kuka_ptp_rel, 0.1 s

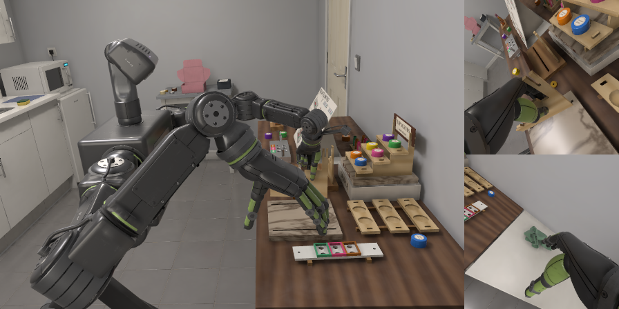R joints 85 82 -44 112 -93 96 -152, 402 -398 334, 0 1 -100, 100 0 0, 96, tips 15 -12 123, 21 106 124, 4 106 125, -13 107 122, -28 104 102. L joints 93 35 -94 82 76 -109 132, 530 253 123, -7 -18 -98, 0 -98 18, 1, tips 15 -40 125, 24 -56 125, 7 -57 125, -10 -42 56, -22 -41 51. Torso joints 379. Base. Camera 379 -964 671, -9 93 -35, 99 7 -7

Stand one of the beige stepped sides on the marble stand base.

R: PTP_REL {A1 -0.61, A2 0.59, A3 -0.25, A4 0.49, A5 0.02, A6 -0.92, A7 0.07}
L: PTP_REL {A1 -0.85, A2 0.04, A3 0.31, A4 -0.10, A5 -0.66, A6 0.28, A7 0.01}
L: GRIP(0.0)
SET_torso({t1 4.0})
